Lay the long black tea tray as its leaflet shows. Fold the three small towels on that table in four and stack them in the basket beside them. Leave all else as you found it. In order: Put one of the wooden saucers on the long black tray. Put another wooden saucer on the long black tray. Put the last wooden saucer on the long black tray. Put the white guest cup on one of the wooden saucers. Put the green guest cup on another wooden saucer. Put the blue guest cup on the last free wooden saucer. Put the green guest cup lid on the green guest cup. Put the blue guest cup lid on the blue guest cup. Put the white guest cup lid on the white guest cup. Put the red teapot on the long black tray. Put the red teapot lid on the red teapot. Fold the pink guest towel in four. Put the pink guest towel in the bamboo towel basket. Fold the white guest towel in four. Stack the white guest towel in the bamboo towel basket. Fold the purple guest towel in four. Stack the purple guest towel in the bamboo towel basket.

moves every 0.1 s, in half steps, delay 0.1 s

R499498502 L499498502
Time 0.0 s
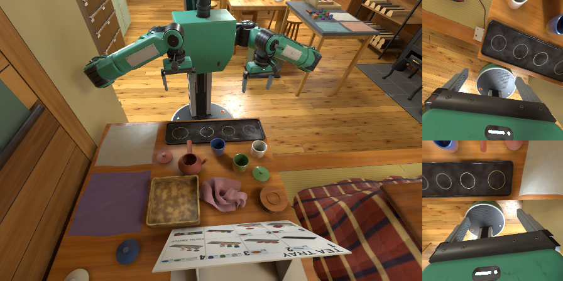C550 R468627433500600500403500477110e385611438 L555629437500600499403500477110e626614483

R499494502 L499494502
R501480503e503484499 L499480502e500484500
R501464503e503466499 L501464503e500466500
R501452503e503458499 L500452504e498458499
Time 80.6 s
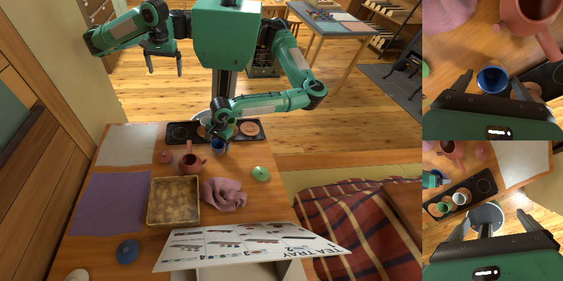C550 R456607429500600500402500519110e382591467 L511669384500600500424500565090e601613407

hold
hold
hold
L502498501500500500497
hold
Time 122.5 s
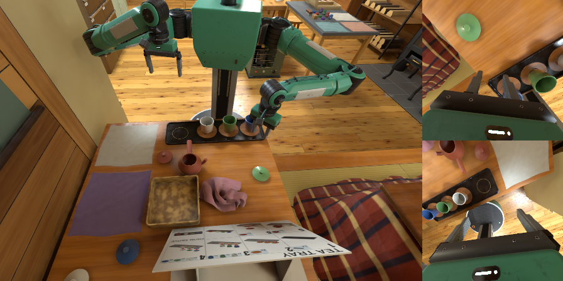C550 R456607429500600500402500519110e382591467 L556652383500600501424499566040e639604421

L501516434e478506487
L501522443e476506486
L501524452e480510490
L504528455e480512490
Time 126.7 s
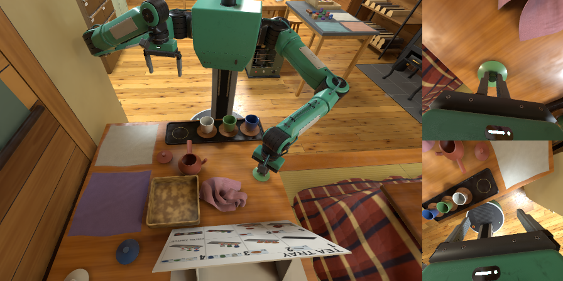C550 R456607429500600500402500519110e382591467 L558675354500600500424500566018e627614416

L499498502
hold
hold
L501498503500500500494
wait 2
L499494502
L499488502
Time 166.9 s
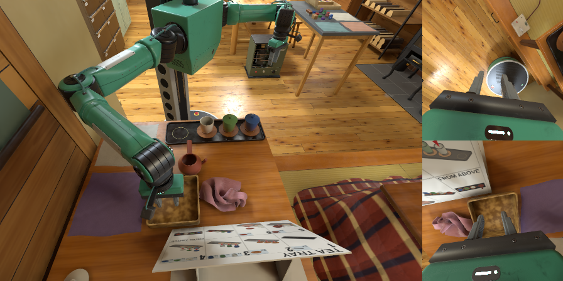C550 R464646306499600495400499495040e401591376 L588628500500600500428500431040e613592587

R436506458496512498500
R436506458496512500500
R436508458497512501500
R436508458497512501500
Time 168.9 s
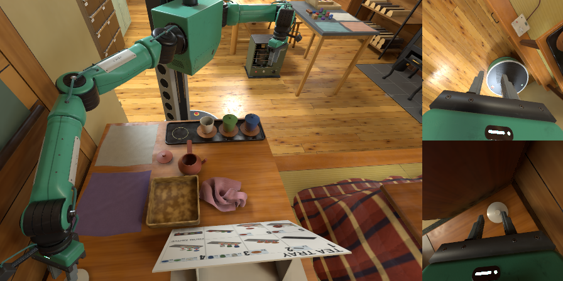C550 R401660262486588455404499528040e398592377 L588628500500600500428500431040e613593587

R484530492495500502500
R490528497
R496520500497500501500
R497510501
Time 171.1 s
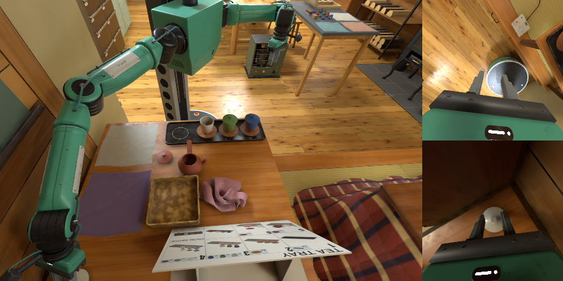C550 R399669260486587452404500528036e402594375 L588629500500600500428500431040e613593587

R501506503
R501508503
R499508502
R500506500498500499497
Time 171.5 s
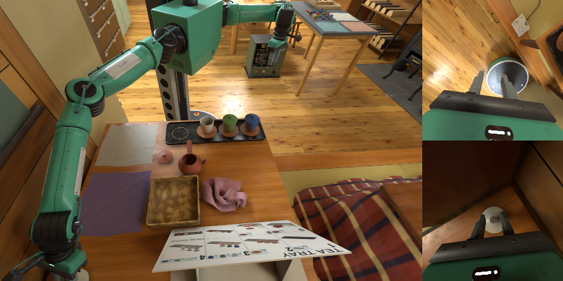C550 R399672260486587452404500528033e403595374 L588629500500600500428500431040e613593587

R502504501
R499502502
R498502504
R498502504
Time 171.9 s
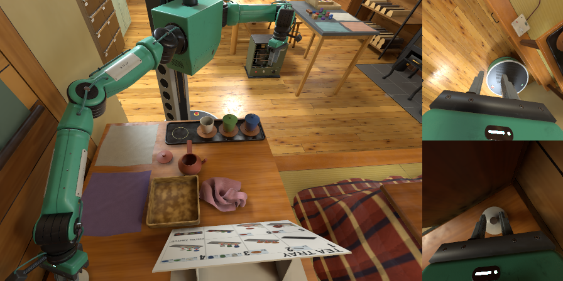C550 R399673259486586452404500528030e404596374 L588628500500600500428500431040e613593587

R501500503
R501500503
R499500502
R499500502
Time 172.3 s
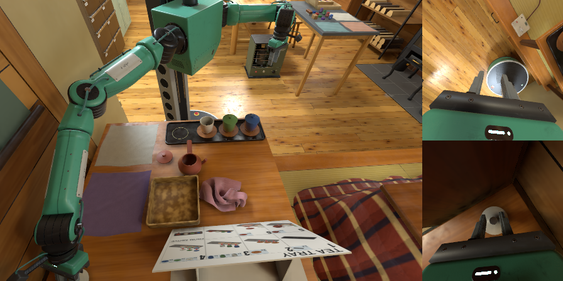C550 R399674260486587452404500528030e404596374 L588629500500600500428500431040e613593587

R501500503
R501500503
hold
hold
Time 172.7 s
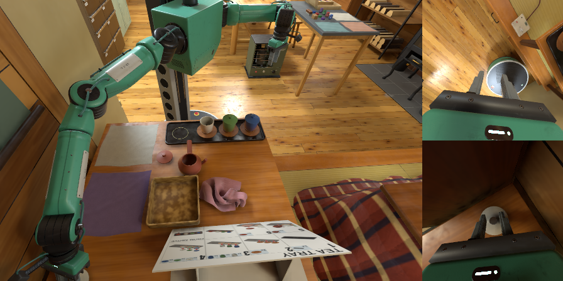C550 R399675259486587452404500528030e405596374 L588629500500600500428500431040e613593587

hold
R500496504500498500492
hold
R499496502
R499498502500500500492
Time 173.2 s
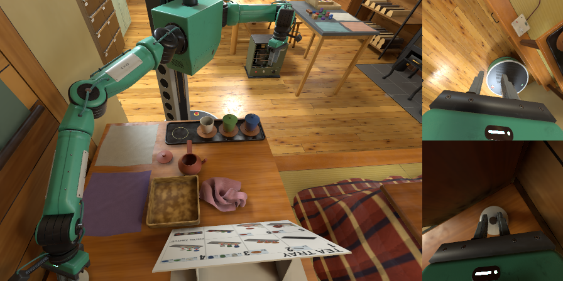C550 R399675260487587452404500527022e404596374 L588628500500600500428500431040e613593587

hold
R501498503500500500493
hold
R501498503500500500493
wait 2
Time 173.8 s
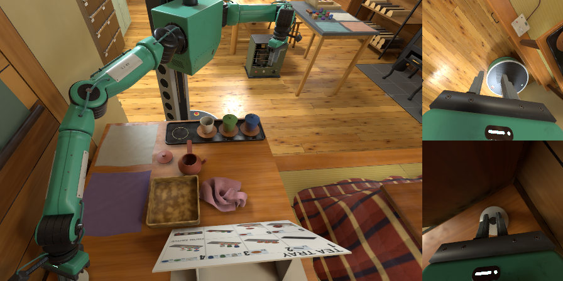C550 R399675259486587452404500527016e405596374 L588629500500600500428500431040e613593587

R499494502
R499488502
R498480504
R497474505
R497470505
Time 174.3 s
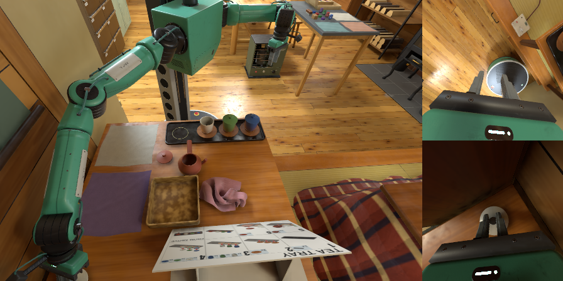C550 R399672260487587452404500527016e403595374 L588629500500600500428500431040e613593587

R500468504
R501470503
R498470504
R500470504
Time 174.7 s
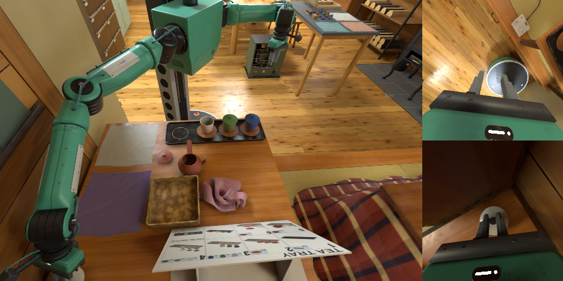C550 R399666260486587452404500527016e401593376 L588629500500600500428500431040e613593587

R505470507
R514470513503500499500
R522470520505498498500
R538472527510494498500
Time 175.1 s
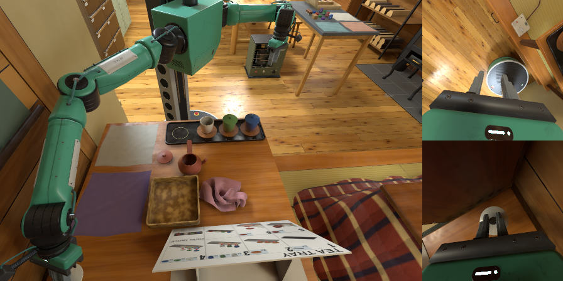C550 R402660262487588453404500526016e397591378 L588629500500600500428500431040e613593587

R551478536513494497500
R555480538515494496500
R555482538515494496500
R557484539515492496500e498506499
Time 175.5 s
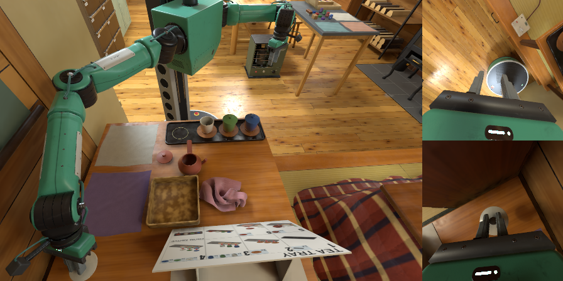C550 R414656270491592462402499522016e395589379 L588629500500600500428500431040e613593587

R556482541515492496500
R556480541515494496500
R556482541514494498500
R556484541514494498500
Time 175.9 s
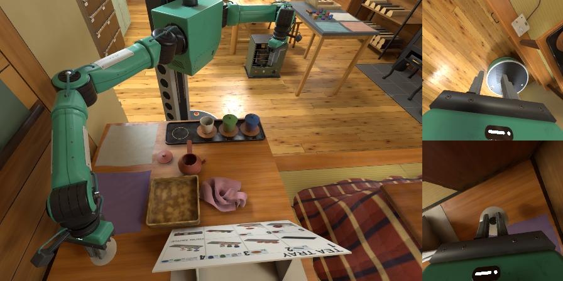C550 R426653278494596472401499517016e395590379 L588628500500600500428500431040e613593587

R556484541515494496500
R556482541515494496500
R556482541513492495500
R558484542511492496500
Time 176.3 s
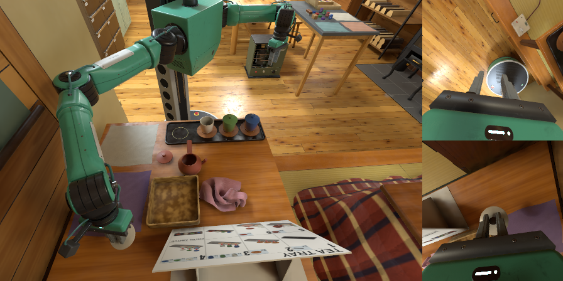C550 R438650286498598482401500512016e396590378 L588629500500600500428500431040e613593587

R558484544507490499500
R560484545503488499500
R560486545500488500500
R562486546498488499500
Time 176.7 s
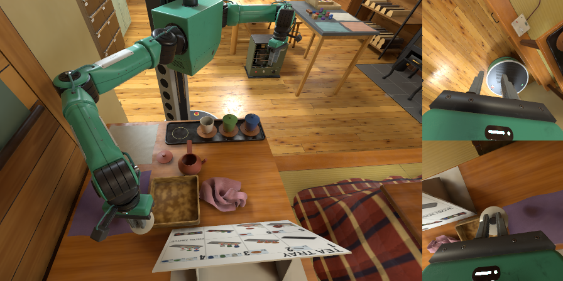C550 R451647296499599485400500504016e396590378 L588629500500600500428500431040e613593587

R564486547498486499500
R561488548498486499500
R561488548498486499500
R562488546498488499500
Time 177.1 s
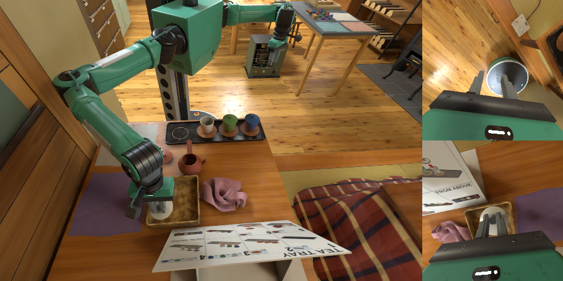C550 R465645306501599483400500493016e396590378 L588629500500600500428500431040e613593587

R564488547500488500500
R563488549500486500500
R558488544498486499500
R535492528
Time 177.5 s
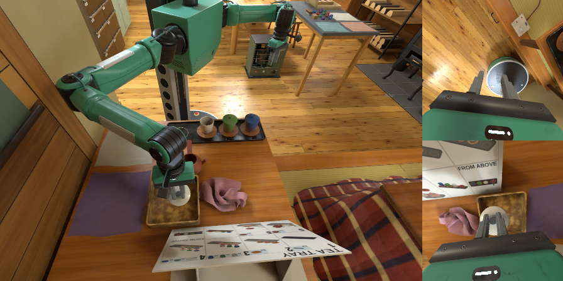C550 R479643315503598482401500484016e400591376 L588629500500600500428500431040e613593587

hold
hold
hold
hold
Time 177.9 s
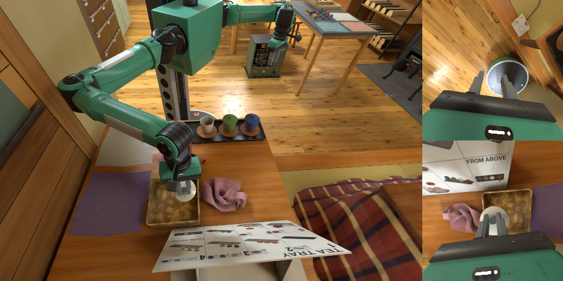C550 R480643317503598483401500483016e400591376 L588628500500600500428500431040e613593587

hold
R527492522500494500500
R553488542498488499500
R562488551497486501500
R559488553497486501500
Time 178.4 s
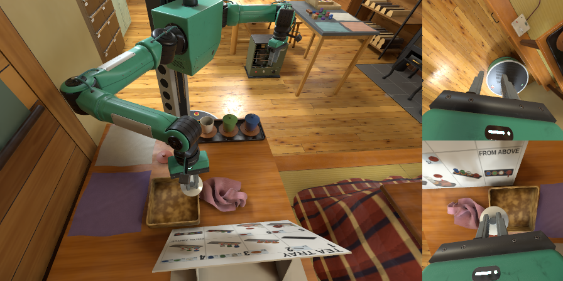C550 R489642323504598482403500476016e404593374 L588629500500600500428500431040e613593587

R558490555498488499500
R555490556498488499500
R554490558498486499500
R551490559498486499500
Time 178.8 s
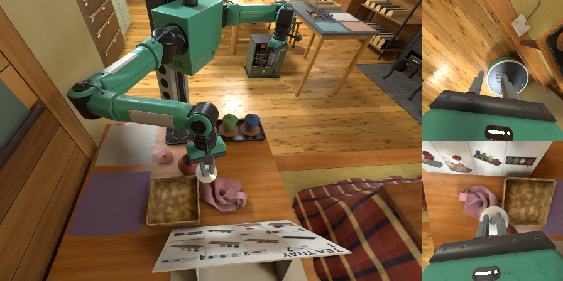C550 R502640335507598481406500466016e409595371 L588629500500600500428500431040e613593587

R550490562498486499500
R547490563498484499500
R546492565497484496500
R543492568495484496500
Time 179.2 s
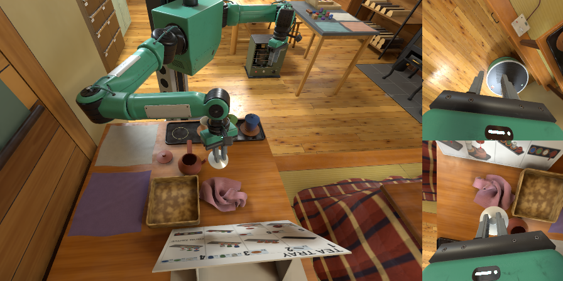C550 R512639349510597480410500456016e415597369 L588629500500600500428500431040e613593587

R540492569495482496500
R537492569495482496500
R535494570496484494500e524502492
R533496574496482494500
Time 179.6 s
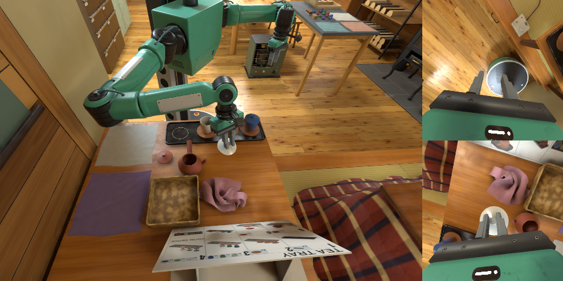C550 R520638363516596478417502445016e420598367 L588629500500600500428500431040e613593587

R530494575495482496500
R526496573495484496500
R526496575495484496500
R525496577495484496500
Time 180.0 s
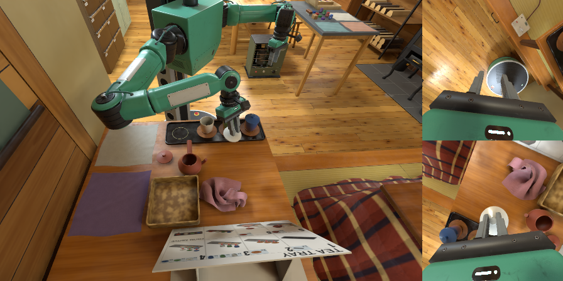C550 R527638380523595477425503434016e427600366 L588629500500600500428500431040e613593587

R525496577494484495500
R525496577496482494500
R523496576496482494500
R523496576495484496500
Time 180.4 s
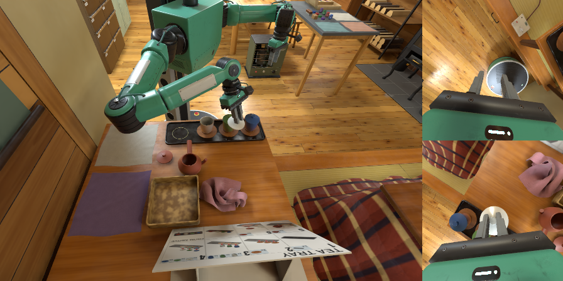C550 R532637396530593478434503425016e436603364 L588629500500600500428500431040e613593587

R525496577495484496500e565508494
R525496577495482496500
R525496577495482496500
R523498576495484496500
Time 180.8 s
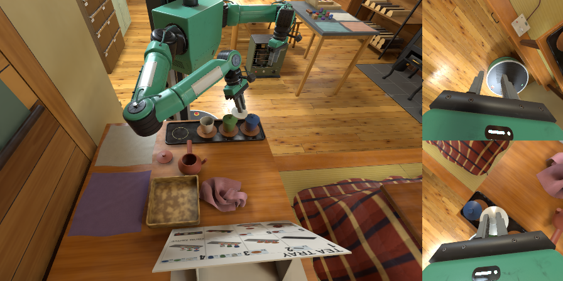C550 R538637412536591478444502417016e451605364 L588629500500600500428500431040e613593587

R522498578495484496500
R523496576494484495500
R525496577495482493500
R523496576496482494500
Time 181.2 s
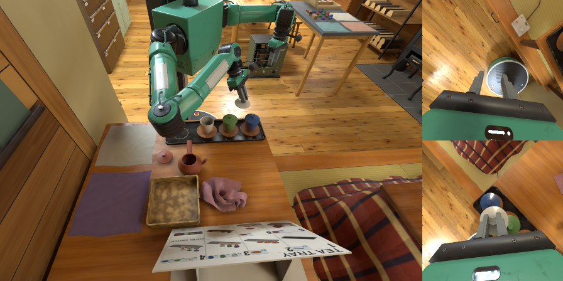C550 R543636429542588480455501411016e469608366 L588629500500600500428500431040e613593587

R519496570497486496500
R517496557497488496500
R513498542497490496500
R507498526
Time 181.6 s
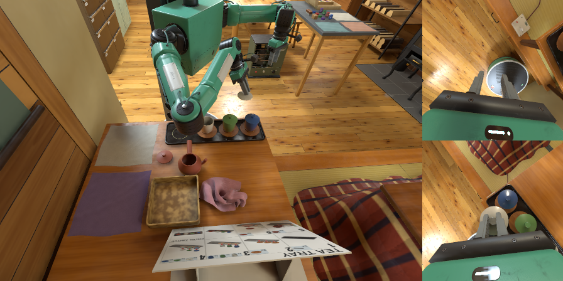C550 R547636441546587482464500407016e484609370 L588629500500600500428500431040e613593587

R501498512498498499500
R498498504
hold
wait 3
R496498498
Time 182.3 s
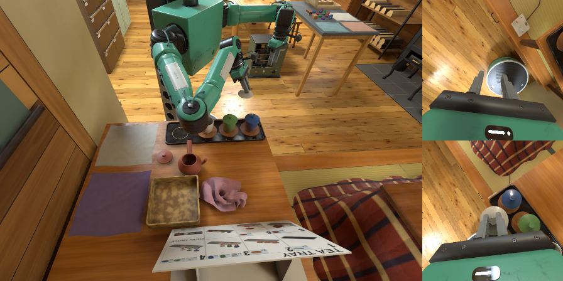C550 R547636443547586482464500407016e486610371 L588629500500600500428500431040e613593587

hold
hold
hold
B500501498
B502503491
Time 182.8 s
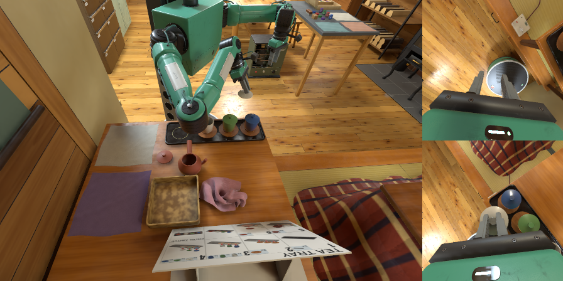C550 R547636443547586482464500407016e485609371 L588629500500600500428500431040e613593587

B504507481
R500500500 B506511471
B508514462
B510517454
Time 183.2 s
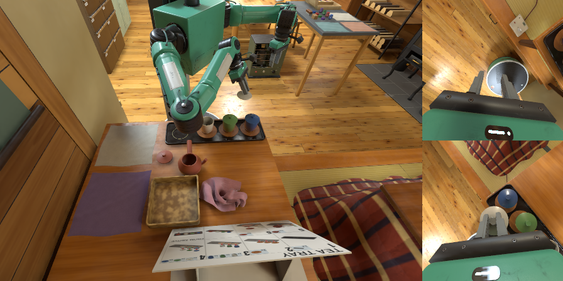C550 R545636439546586479458500409016e476610372 L590629494500600500423500436040e622593577

B512519445
B514522438
B516524432
B517526427
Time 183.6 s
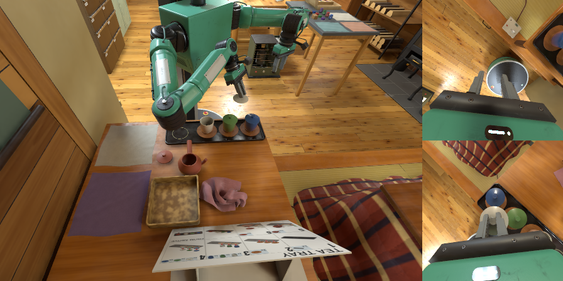C550 R538636432541586471443500418016e458610378 L592629477500600500414500450040e639593552

B517527423
B518528421
B518528420
B518528420
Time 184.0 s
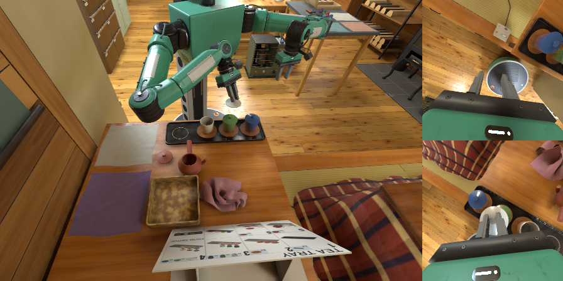C550 R527636423533586462425500433016e437610390 L590628455500600500404500471040e654593516

B518527421
B517526425
B516525429
B515524434
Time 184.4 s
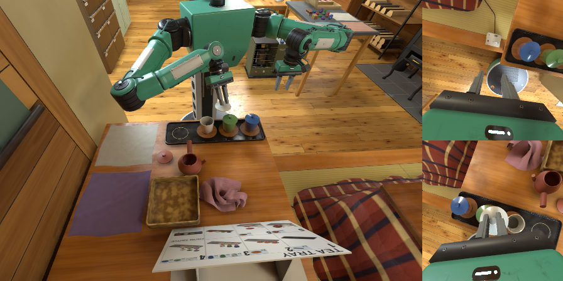C550 R515636418524587456412500453016e419610406 L584629434500600500400500495040e659593479

B514522440
B512519447
B510516455
B507513464
